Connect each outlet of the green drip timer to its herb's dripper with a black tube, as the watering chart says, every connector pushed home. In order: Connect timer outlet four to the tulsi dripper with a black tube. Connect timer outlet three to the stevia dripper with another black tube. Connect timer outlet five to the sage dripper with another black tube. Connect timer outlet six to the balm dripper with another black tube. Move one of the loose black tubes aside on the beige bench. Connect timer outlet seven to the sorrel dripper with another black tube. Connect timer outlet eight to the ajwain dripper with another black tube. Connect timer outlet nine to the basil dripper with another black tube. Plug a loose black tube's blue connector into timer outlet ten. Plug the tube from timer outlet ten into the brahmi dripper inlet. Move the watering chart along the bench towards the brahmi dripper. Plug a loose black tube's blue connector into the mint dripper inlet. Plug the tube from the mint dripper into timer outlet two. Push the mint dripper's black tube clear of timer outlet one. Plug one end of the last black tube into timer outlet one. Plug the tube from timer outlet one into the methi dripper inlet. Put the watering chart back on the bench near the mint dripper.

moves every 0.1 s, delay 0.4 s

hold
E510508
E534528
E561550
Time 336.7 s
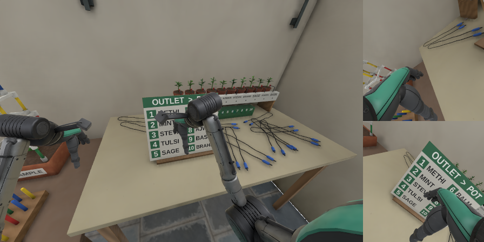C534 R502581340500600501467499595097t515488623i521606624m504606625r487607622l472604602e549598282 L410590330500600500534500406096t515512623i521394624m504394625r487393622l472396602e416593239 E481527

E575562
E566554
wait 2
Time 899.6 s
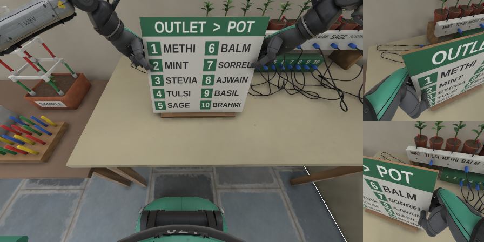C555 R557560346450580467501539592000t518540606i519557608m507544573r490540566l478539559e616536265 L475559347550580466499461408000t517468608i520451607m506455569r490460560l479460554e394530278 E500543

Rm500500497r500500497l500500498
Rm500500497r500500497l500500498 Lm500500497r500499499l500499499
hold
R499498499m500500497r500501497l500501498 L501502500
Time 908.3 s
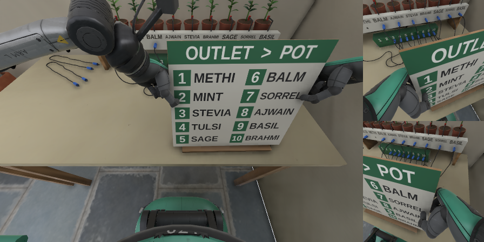C555 R578561310450580467499538592001t517536606i518559608m507545562r490543556l478542551e628522223 L497561310550580467501462408005t517470608i520448608m506453565r490457556l478458551e392529276 E500543

Rm499501508r500498503 Lt499502499m500501507r500499504
Rm499502508r500499503l500499504 Lt501498498m500500505l500501504
Rl500500502 Lr500499503l500500502
R499500499r500501502l500500501 Lt500498499r500500502
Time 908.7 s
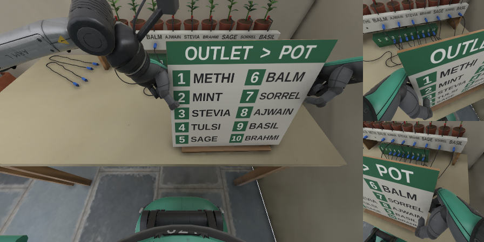C555 R578561310450580467499538592024t516520607i517574608m507542571r490541561l479540555e628522223 L497561310550580467501462408027t516484609i517427608m506457572r490460561l478460555e392529277 E500543

R500499499 L499499500
R503498500m500501503 L496498500
R509496500r500500501 L490496499
R516493500m501500497 L483493499m500500497
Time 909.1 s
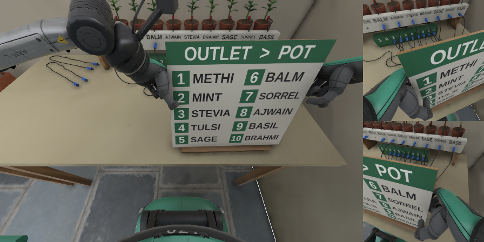C555 R578560310450580467500538592028t516517606i516576608m506543577r490539564l479539559e628522223 L497561310550580467501462408028t516483607i516424607m506457576r490459565l478461559e392529276 E500543

R521491499m501499495 L479491500e484493483
R524490500m500499495 L477490500m500500497e485494482
R525490500 L475490500
R525490500500500499500 L474491500
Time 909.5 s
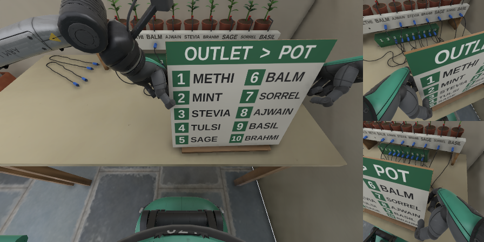C555 R581559310450580466499538592028t516517606i516576608m506545580r490540566l479539559e628522222 L494559310550580467501462408027t516483606i516424607m506457578r490459566l478461559e391529275 E500543

R520493500 L479493500
R513495500 L487494500
R506498500 L494497500
R502499500
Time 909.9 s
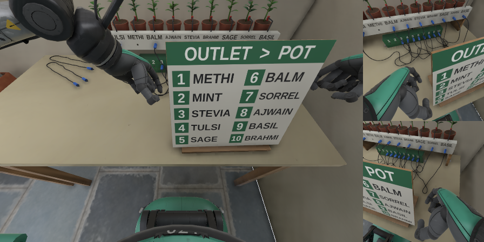C555 R591555310450580466499538592028t516517606i516576608m506544575r490540566l479539559e628521221 L484556310550580467501462408027t516483606i516424607m506457575r490459566l478461559e385527268 E500543

hold
hold
hold
hold
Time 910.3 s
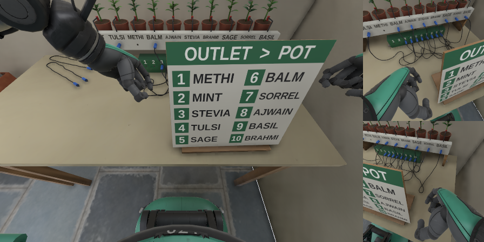C555 R596554310450580466500538592028t516517606i516576608m506544575r490540566l479539559e628521221 L479554310550580467501462408027t516483606i516424607m506457575r490459566l478461559e382527263 E500543

L501500501
hold
L500500500
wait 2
R501492500501501500500t500503500i500497500 L498498500499498501500t500497500i500503500
R501484499t501505500i501495500 L497495500498495502500t501495500i501505500
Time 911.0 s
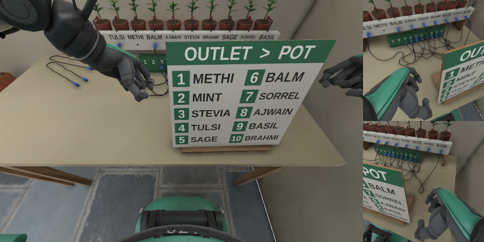C555 R596554310451580466500538592028t516517606i516576608m506544575r490540566l479539559e628521221 L479554310550580467501462408027t516483606i516424607m506457575r490459566l478461559e382527263 E500543

R500476498501502501500 L495493500497490503500
R499472498501504501500i501495500 L493492501496485503500t501497500i501505500
R499471498501505501500t500502500i500496500 L493492502495483503500i500505500
R499474497501504501500 L493493503495482503500t500499500
R498477497501504501500t500502500 L494495503495482502500t500498500
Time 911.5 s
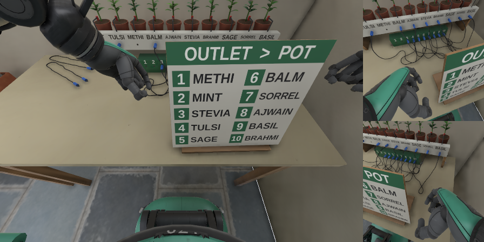C555 R596549310450580468501538593023t516521606i517573608m506544575r490540566l479539559e628521221 L478553310550581468506460409022t516479606i517427607m506457575r490459566l478461559e382526263 E500543

R498479498501504501500t500499500 L495495503496482501500t500501500
R497481497501504501500t500503499i501495498m500500498r500501499l500500499e500502501 L495496504496482501500t500497499i500504499m500499498r500500499l501500499
R497483497501504501500t500501500i500499500m501500500r500501500l501500500e500503501 L495496504496482501500t500499500i500500501m500499500r500501500l501500500e504493504
R497485497501504501500t500503499i500497499m500500499 L495497504495482500500t500497499i500502499m500500499e503492503
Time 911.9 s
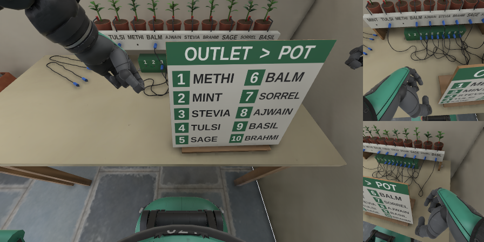C555 R596538310447580473507536593018t517523606i517568608m506543575r490540566l479539559e628520221 L475550311554581476530455416017t517477606i517432607m506457575r490459566l478461559e383524265 E500543

R497484498502504501500t500501500i499502501m500500501l500500501 L495496504496482500500t501499500i500498500m500500501r500500501
R496486497501504501500 L496497504496481499500i500499500
R496486497501505501500i500502501 L496497505496481499500
R496487497501505501500 L496498505496482499500
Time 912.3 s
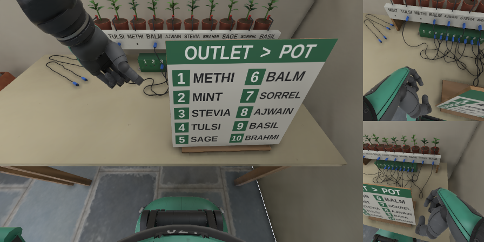C555 R594530309445580478512534593015t517525606i517566607m506543574r490541565l479539559e628521221 L474548313559580486551450430015t517475606i517434608m506456574r490460566l479461559e384522266 E500543

R496487497502504501500 L496498505497482499500
R496488497502504501500 L496497505497482498500
R495488497501504501500 L496497506498481498500
R495489497501504501500 L496498506498481498500
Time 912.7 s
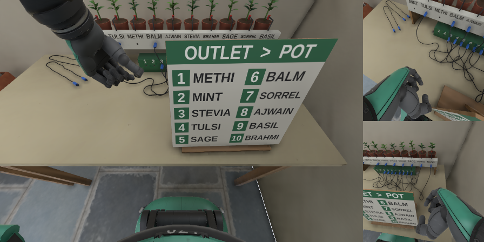C555 R593524308442580483518532593015t517526606i517568608m506543574r490541566l478539560e628521221 L472546316562578498567446449014t518474606i517433608m506456574r490460566l479461559e386520268 E500543

R495489497501504501500 L496499506498482498500
R496489497502504501500 L496499506498482497500
R495489496502504501500 L496498506498481497500
R495490496501504501500 L496498507498481497500
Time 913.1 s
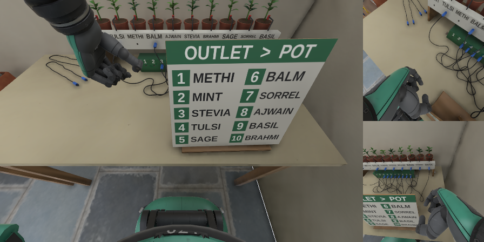C555 R591519307440580489523531592015t517526606i517568608m506543574r490541566l478539560e628520220 L470545319563577512576442471014t518474606i517433608m506456574r490460566l479461559e387519269 E500543

R494490497501505501500 L496499507499482497500
R494490497501505500500 L496500508500482497500
R494490497502504500500 L496499508500481498500e502495502
R494490497502504501500 L496499508499481498500
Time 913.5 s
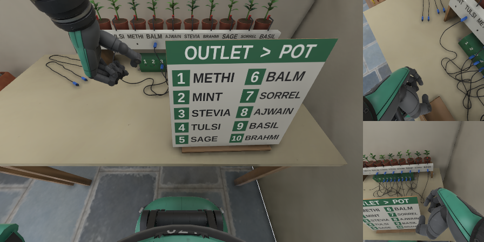C555 R589515306439579494529529591015t517526606i517568608m506543574r490541566l478539560e628520219 L468545322561575527578438494014t518474606i517433608m506456574r490460566l479461559e388518270 E500543

R494490496501504501500 L496499508500481497500
R493491496501504500500 L496500508500481497500
R493491497501504500500 L495500509501482497500
R493491497502504501500 L495500510501482498500
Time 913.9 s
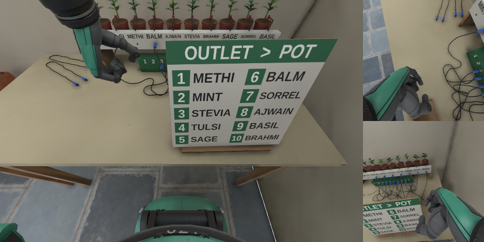C555 R586510305439579500535526590015t517526606i517568608m506543574r490541566l478539560e628520219 L466545326554573542574435516014t518474606i517433608m506456574r490460566l479461559e389517272 E500543

R493490496502504501500 L495500511501481498500
R492490496501504500500 L495500511501481498500
R491490496501504500500 L495500511502481498500
R491491497501503501500 L495501512502481499500
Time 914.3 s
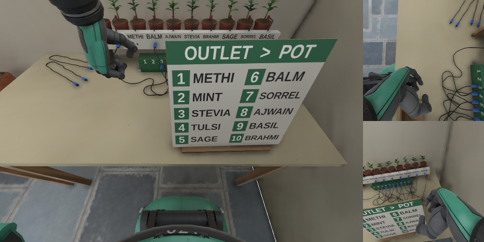C555 R584507304438578506540525588015t517526606i517568608m506543574r490541566l478539560e628520220 L464544330544570556565432534014t518474606i517433608m506456574r490460566l479461559e391517273 E500543

R491490496501503500500 L494501514502481499500
R490490496502504500500 L493502515502482499500
R488489496502504500500 L492502516502482499500
R487489495501503501500 L491502518502482500500
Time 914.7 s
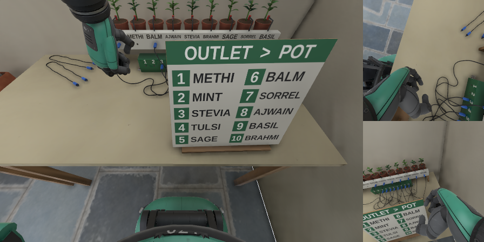C555 R580502303438578512546523586015t517526606i517568608m506543574r490541566l478539560e628521223 L461545335529568568551429549014t518474606i517433608m506456574r490460566l479461559e393516276 E500543

R487488496501503500500e497502527 L491502519502483501500
R490490497 L493503516502486501500
R492493497500501500500 L494502511501491501500
R496497498500501500500 L497501505501496500500
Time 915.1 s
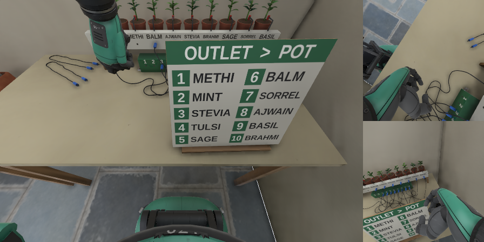C555 R576498302439577517550521584015t517526606i517568608m506543574r490541566l478539560e628522230 L457545342510566575535427559014t518474606i517433608m506456574r490460566l479461559e396516279 E500543

hold
L500499500500500500500
hold
hold
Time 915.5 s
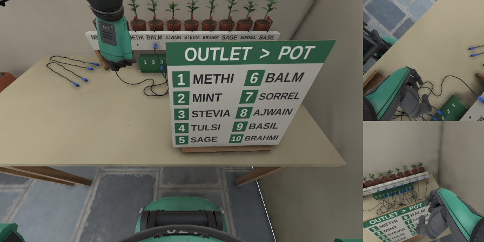C555 R572495301439577519553521582015t517526606i517568608m506543574r490541566l478539560e627522240 L454547348496565576525427564014t518474606i517433608m506456574r490460566l479461559e400516282 E500543

hold
B503506500
B508516500
L497501501 B514528499
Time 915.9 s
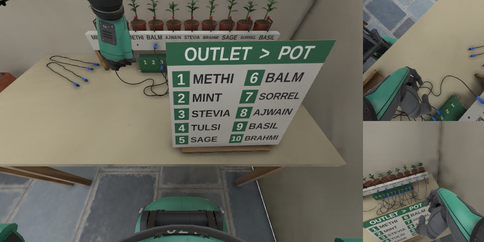C555 R572495301440577520553520582015t517526606i517568608m506543574r490541566l478539560e627522241 L454547349496565576525427563014t518474606i517433608m506456574r490460566l479461559e400516282 E500543

B518538499
B523548499
B526554499
B528558499
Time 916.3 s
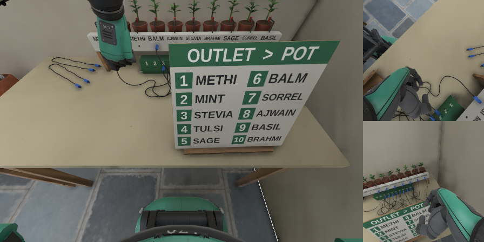C555 R572495301439577520553520582015t517526606i517568608m506543574r490541566l478539560e627523241 L454546349496564576525427563014t518474606i517433608m506456574r490460566l479461559e400516282 E500543

B528559499
B528558499
B526554499
B523548500
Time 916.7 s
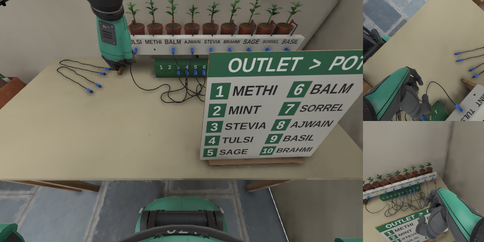C555 R572495301440577520553520582015t517526606i517568608m506543574r490541566l478539560e630522239 L454547349496565576525427563014t518474606i517433608m506456574r490460566l479461559e403516281 E500543

R502500499 B519539500
B514529499
B508517499
hold
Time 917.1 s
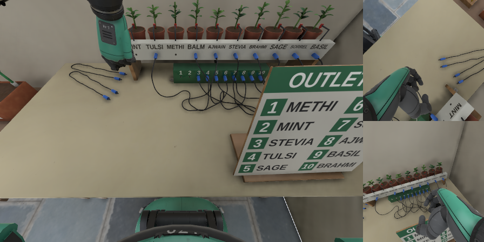C555 R572495301440577520553520582015t517526606i517568608m506543574r490541566l478539560e630522239 L454547349496565576525427563014t518474606i517433608m506456574r490460566l479461559e403516280 E500543

hold
hold
hold
hold
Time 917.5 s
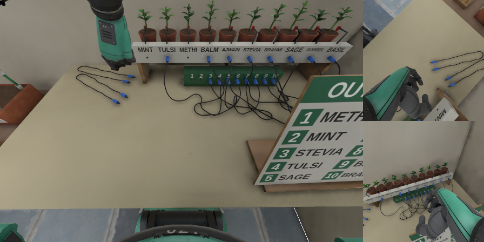C555 R572495301440578520553520582015t517526606i517568608m506543574r490541566l478539560e628522240 L454547349496565576524427564014t518474606i517433608m506456574r490460566l479461559e401516281 E500543

hold
hold
hold
L498506498499498499500
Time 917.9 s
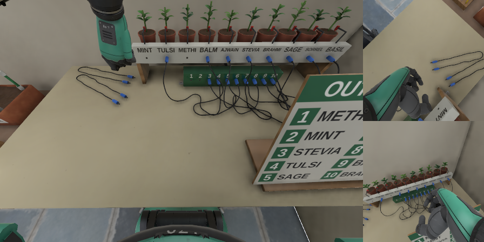C555 R572495301440577520553520582015t517526606i517568608m506543574r490541566l478539560e627522241 L454547349496565576525427563014t518474606i517433608m506456574r490460566l479461559e400516282 E500543

L493515496498496498500
L488525493497491497500
L485530492495486497500
L486527494495483497500
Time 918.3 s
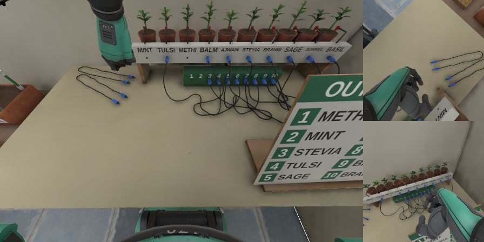C555 R572495301440577520553520582015t517526606i517568608m506543574r490541566l478539560e626522241 L454547349496565576525427563014t518474606i517433608m506456574r490460566l479461559e400516282 E500543

L488521496495482497500
R501500499 L489517497495481497500
L490513499495481498500
L491511500495481498500
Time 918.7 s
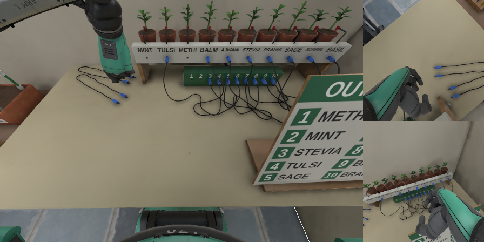C555 R572495301440577520553520582015t517526606i517568608m506543574r490541566l478539560e627522241 L448558346487569571511430570014t518474606i517433608m506456574r490460566l479461559e397520280 E500543

L491509500495482498500
L492507501495482498500
L492506502496481497500
L493505502496481497500
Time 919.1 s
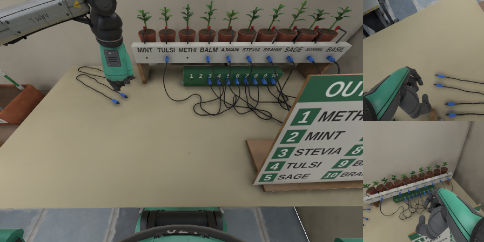C555 R572495301440577520553520582015t517526606i517568608m506543574r490541566l478539560e627522240 L443565345472574561489435575014t518474606i517433608m506456574r490460566l479461559e397524281 E500543

L493505502496481497500
L493504502496481498500
L493504503496481498500
R501499500 L494503503496482497500
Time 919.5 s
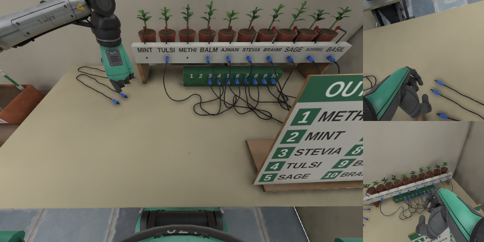C555 R572495301440577520553520582015t517526606i517568608m506543574r490541566l478539560e627522240 L439568345459580544463441572014t518474606i517433608m506456574r490460566l479461559e399526282 E500543

L494502504496482497500
L493502504496481497500
R500500499 L493502504497481496500
L494502504497481496500
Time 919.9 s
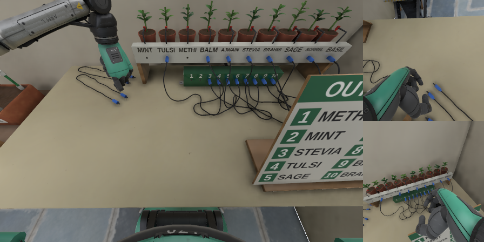C555 R572495301440577520553520582015t517526606i517568608m506543574r490541566l478539560e627522240 L436570345453583528444447564014t518474606i517433608m506456574r490460566l479461559e400527283 E500543

L494502504497481496500
L495502504497482496500
L494502504497482496500
L494501505497481496500
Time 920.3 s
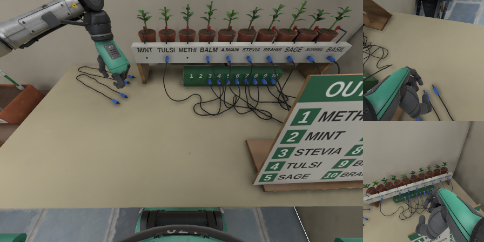C555 R572495300440577520553520582015t517526606i517568608m506543574r490541566l478539560e627522240 L433571346452587510426453548014t518474606i517433608m506456574r490460566l479461559e402528284 E500543

L494501505497481496500
L494502505498482496500
L494503505498482495500
L494502505498481495500
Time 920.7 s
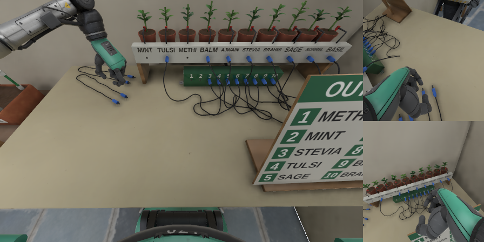C555 R572495300440577520553520582015t517526606i517568608m506543574r490541566l478539560e627522240 L431572347457590493413460528014t518474606i517433608m506456574r490460566l479461559e402529285 E500543

L495502505498481495500e495499497
L495502505498481495500
L495502506498482494500
L494503506498482494500
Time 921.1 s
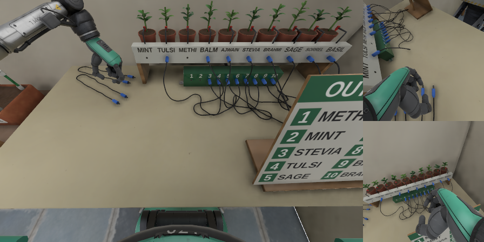C555 R572495300440577520553520582015t517526606i517568608m506543574r490541566l478539560e627522240 L429573349467592479406467505014t518474606i517433608m506456574r490460566l479461559e402530284 E500543

L495504506499481494500
R500500499 L495505506499481494500
L495505506499482494500
L495506506499482494500
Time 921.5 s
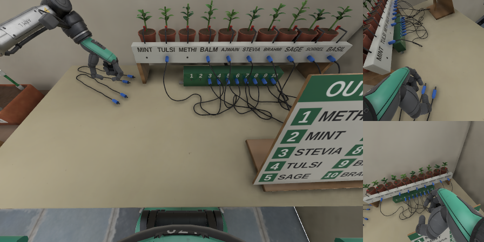C555 R572495300440577520553520582015t517526606i517568608m506543574r490541566l478539560e627522240 L428574351482593469405475480014t518474606i517433608m506456574r490460566l479461559e400531283 E500543

R501500500 L496507506499482493500
L496508507500482493500
L497509507500482492500
L497511508500482492500
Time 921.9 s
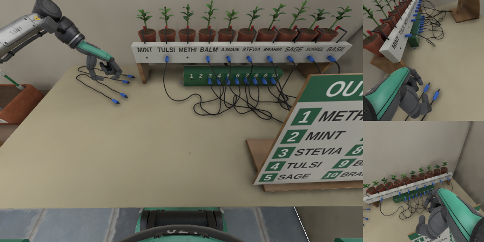C555 R572495300440577520553520582015t517526606i517568608m506543574r490541566l478539560e627522240 L426576353499594465413482455014t518474606i517433608m506456574r490460566l479461559e397533280 E500543

L497514508499482491500
L498518509499483491500
L498520509499485491500
L499517508500489492500
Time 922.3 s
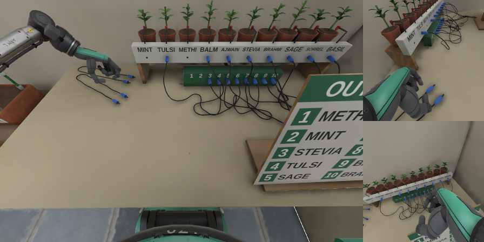C555 R573495300440577520553520582015t517526606i517568608m506543574r490541566l478539560e627522240 L426580356518592466426490434014t518474606i517433608m506456574r490460566l479461559e393536276 E500543

R501499499 L500513506500493494500
L501507503500496497500
hold
R500500500
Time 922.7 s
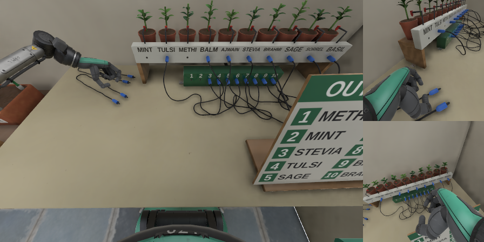C555 R573495300440577520553520582015t517526606i517568608m506543574r490541566l478539560e627522240 L425587360537588471442498418014t518474606i517433608m506456574r490460566l479461559e391541273 E500543

hold
hold
hold
L507506495
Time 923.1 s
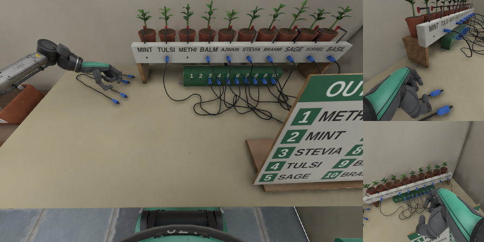C555 R573495300440577520553520582015t517526606i517568608m506543574r490541566l478539560e627522240 L426590362542586473446500416014t518474606i517433608m506456574r490460566l479461559e391543273 E500543

L515512491
L518516489
L516515491
L511512495
L506509500
L503506503
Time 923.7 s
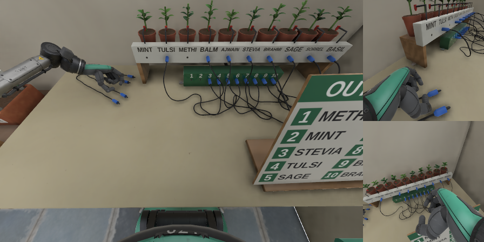C555 R573495300440577520553520582015t517526606i517568608m506543574r490541566l478539560e627522240 L429593360542587473446500416014t518474606i517433608m506456574r490460566l479461559e390544271 E500543

L502506503
L502505503
L502504503
L501504502
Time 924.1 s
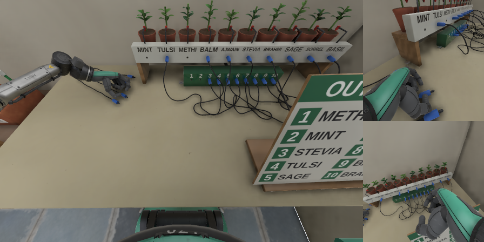C555 R573495300440577520553520582015t517526606i517568608m506543574r490541566l478539560e627522240 L434598358542587473446500416014t518474606i517433608m506456574r490460566l479461559e389546270 E500543

L500504501
L500502500
Lt499500501
hold
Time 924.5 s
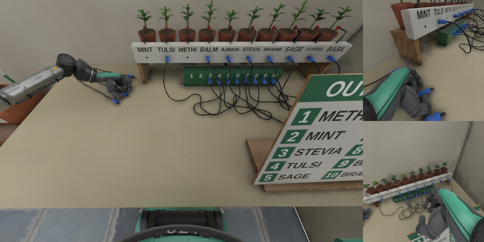C555 R573495300440577520553520582015t517526606i517568608m506543574r490541566l478539560e627522240 L435600359542586473446500416014t518474606i517433608m506456574r490460566l479461559e391547271 E500543

Li499499501
hold
Lt499497500i500502500
Lt500495500i501505500
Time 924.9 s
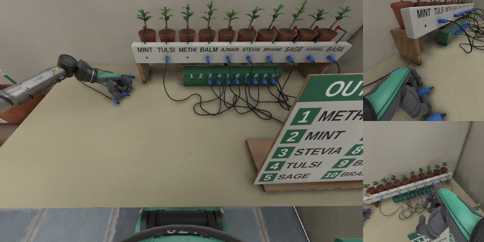C555 R573495300440577520553520582015t517526606i517568608m506543574r490541566l478539560e627522240 L435600360542586473446500416014t518474606i518433607m506456574r490460566l479461559e391547272 E500543

hold
Li501505500
Lt499498500i500505500
Lt499498500i500505500
Lt499498500i500505500
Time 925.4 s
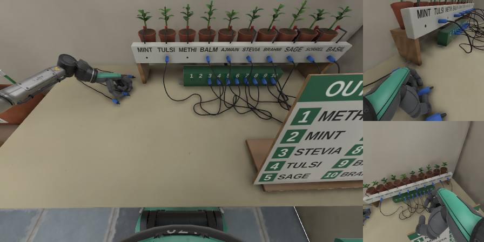C555 R573495300440577520553520582015t517526606i517568608m506543574r490541566l478539560e627522240 L435600360542587473446500416012t518472606i518434608m506456574r490460566l479461559e391547272 E500543

Lt499497500i500505500
Lt500498499i501502499
L500502500500501500500t500493497i501506497m500500497r500500497l500500498
Lt501488494i502510494
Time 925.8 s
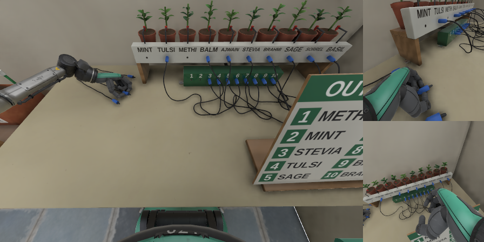C555 R573495300440577520553520582015t517526606i517568608m506543574r490541566l478539560e627522240 L435600360542587473446500416005t518469606i518441608m506456574r490460566l479461559e391547272 E500543

Lt501487494i502512494m500500497r500500497l500500497
L499501499m500500497r500500497
Lm500500497r500500497l501500498
Lm500500497r500500497l501499498
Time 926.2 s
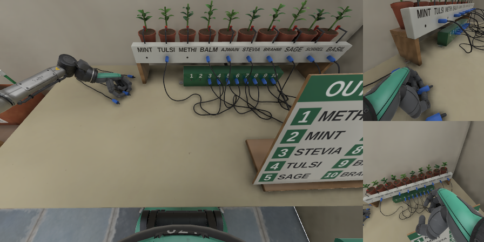C555 R573495300440577520553520582015t517526606i517568608m506543574r490541566l478539560e627522240 L435600360542587473446500416003t518467606i519442607m506456574r490460566l479461559e391547272 E500543

Lm500500497r500500497l501499498
hold
Lm500500497r500499497l500500498
hold
